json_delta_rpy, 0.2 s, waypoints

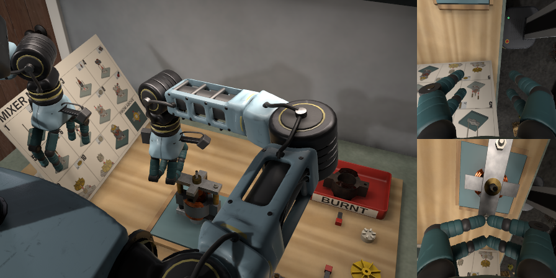R 455 -18 145, 0 0 -100, -99 -13 0, 1, tips 19 -9 108, 19 8 108, -19 6 108, -19 -6 108. L 391 195 215, 1 -1 -100, -100 6 -1, 74, tips 18 45 131, 19 -45 131, -19 -45 131, -19 45 131. Base. Camera -116 -324 780, 72 27 -64, 34 -94 -1

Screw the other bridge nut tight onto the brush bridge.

{"right": {"position": {"x": 11.2, "y": -2.7, "z": -1.6}, "rotation": {"roll": -0.1, "pitch": 0.0, "yaw": -36.5}, "grip": 0.00, "thumb": {"thumb_x": 0.0, "thumb_y": 1.8, "thumb_z": -0.8}, "index": {"index_x": 0.0, "index_y": -2.2, "index_z": -0.8}, "middle": {"middle_x": 0.0, "middle_y": -2.0, "middle_z": -1.3}, "ring": {"ring_x": 0.0, "ring_y": 2.0, "ring_z": -1.0}}, "left": {"position": {"x": 0.1, "y": -0.5, "z": 0.1}, "grip": 0.67, "thumb": {"thumb_x": -0.2, "thumb_y": 0.4, "thumb_z": -0.4}, "index": {"index_x": 0.0, "index_y": -0.3, "index_z": 0.0}, "middle": {"middle_x": 0.0, "middle_y": 0.0, "middle_z": -0.1}}, "base": {"forward": -0.1, "left": -0.2, "turn_left": 0.0}}
